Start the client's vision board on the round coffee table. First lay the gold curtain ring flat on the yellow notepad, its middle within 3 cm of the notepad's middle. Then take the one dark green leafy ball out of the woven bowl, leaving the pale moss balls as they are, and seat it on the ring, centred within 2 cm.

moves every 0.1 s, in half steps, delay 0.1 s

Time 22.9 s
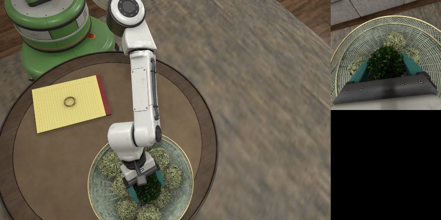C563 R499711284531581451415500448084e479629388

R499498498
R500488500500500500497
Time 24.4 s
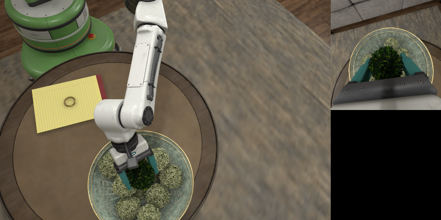C563 R494689290531581451415500448079e492616396

R500502500
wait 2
R484494516
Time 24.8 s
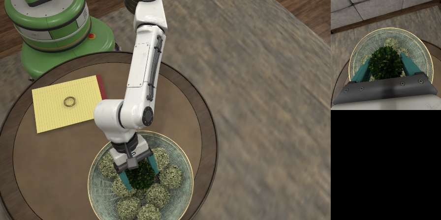C563 R494689290531581451415500448078e491616396

R467488535
R453486552500502500500
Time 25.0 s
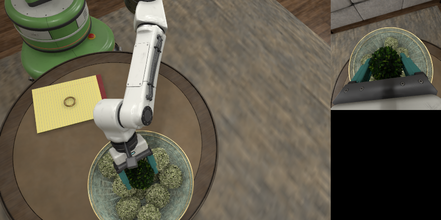C563 R492688292531581451415500448077e493615398

R440488563500502500508
R432492572
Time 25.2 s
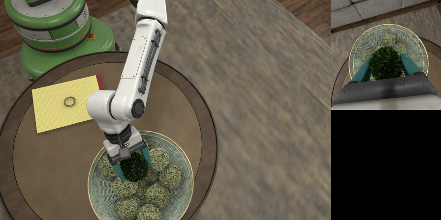C563 R486686298530581450414500448077e496614403

R426498577501500502500
R426506580
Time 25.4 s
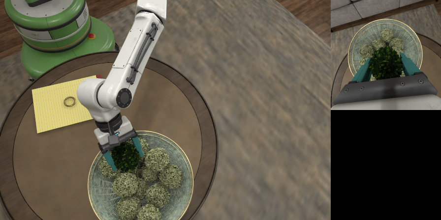C563 R479685306530581450414500448076e498615407

R426514580
R426520577500502500508
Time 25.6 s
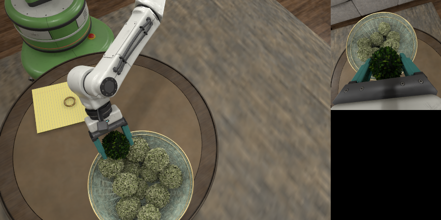C563 R471686315530581450414500448076e499616411

R426522577
R427528579
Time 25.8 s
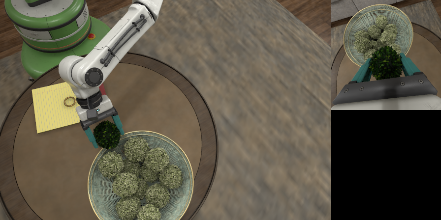C563 R463688324529581450414500449075e500619413

R429532577503502500500
R429536574
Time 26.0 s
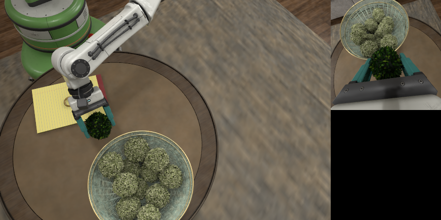C563 R456690332529581450414500449075e499622415

R429536574
R429538574500500500508
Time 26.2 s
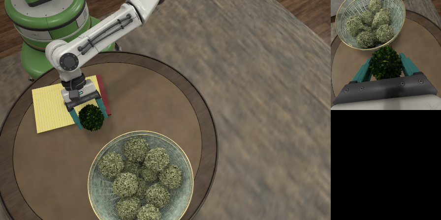C563 R450693338529582450413500450075e498624415

R431540573500502500500
R432544572
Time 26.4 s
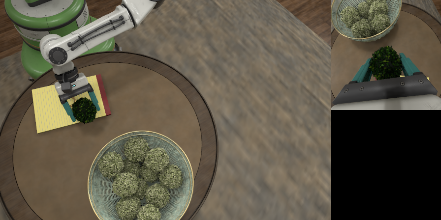C563 R443697347529582450413500450075e496629415

R432548572
R433552569
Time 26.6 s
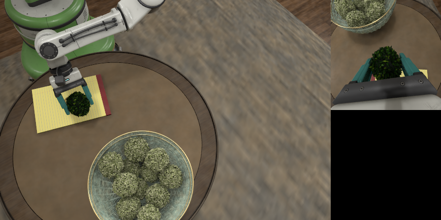C563 R434702356528582449413500451074e492637415

R434556568
R440564566500502500500e461554504
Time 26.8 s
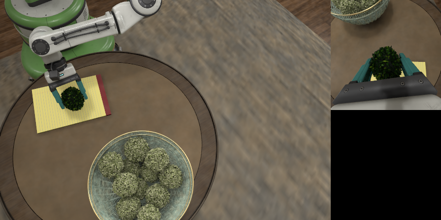C563 R427708364528582449413500451074e488643415

R443570560e460552508
R454570548e464544507
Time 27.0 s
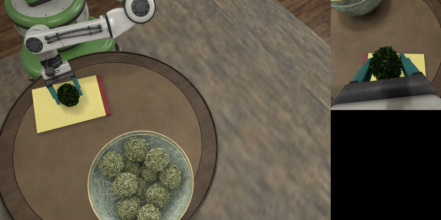C563 R421715371528581449412500452073e483649416

R468568534503500500508e470534504
R481562521e480524504
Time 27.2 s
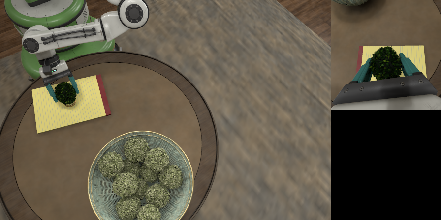C563 R417720375528581449412500452073e481652416

R491552510e487514503
R495538504e494506502
